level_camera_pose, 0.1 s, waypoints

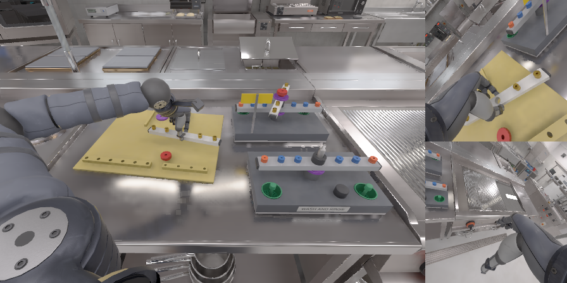R 516 149 3, 0 100 0, 66 0 75, 96, tips 15 -12 123, 21 106 124, 4 106 125, -13 107 122, -28 104 102. L -96 425 559, 0 100 0, -26 0 -96, 12, tips 15 -26 124, 15 -61 126, 6 -44 69, -10 -40 61, -21 -39 55. Base. Head 41 39. Camera 500, 0 64 77, 100 0 0
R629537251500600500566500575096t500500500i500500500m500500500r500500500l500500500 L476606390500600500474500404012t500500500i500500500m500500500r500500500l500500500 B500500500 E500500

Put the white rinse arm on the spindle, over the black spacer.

L480601388500600500465500406000t501481495i503518493m500500499r500500498l500500499 E498500
